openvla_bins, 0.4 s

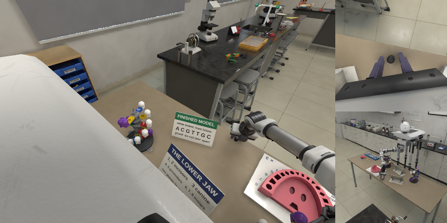R 374 142 788, 9 47 88, 94 24 -23, 40. Base. Head 44 43. Camera 661, 0 -73 -68

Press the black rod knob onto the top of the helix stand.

128 128 128 128 129 128 0 128 128 128 128 128
